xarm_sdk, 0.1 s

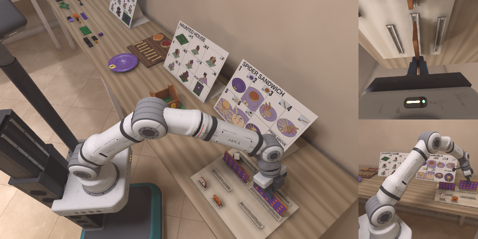R 740 -156 101, 19 -33 -93, 86 51 0, 6. Base. Camera 433 -427 912, -1 62 -78, 100 -5 -5
arm.set_servo_cartesian([740.0, -156.3, 101.0, -179.8, 22.1, 121.1])
arm.set_gripper_position(48)
base.move(0.0, 0.0, 0.0)

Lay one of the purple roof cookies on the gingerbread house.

arm.set_servo_cartesian([739.9, -156.4, 104.0, -179.8, 22.2, 121.1])
arm.set_gripper_position(2)
